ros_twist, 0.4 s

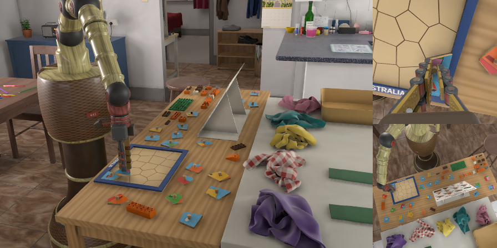R 745 -107 63, 0 -1 -100, 79 -62 0, 9. Base. Camera 1875 -626 725, -75 54 -38, 59 81 -3

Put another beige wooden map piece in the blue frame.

twist: {linear: {x: -0.003, y: -0.007, z: -0.044}, angular: {x: 0.01, y: -0.02, z: -0.06}}
gripper: {position: 0.000}
cmd_vel: {linear: {x: 0.000, y: 0.000}, angular: {z: 0.000}}
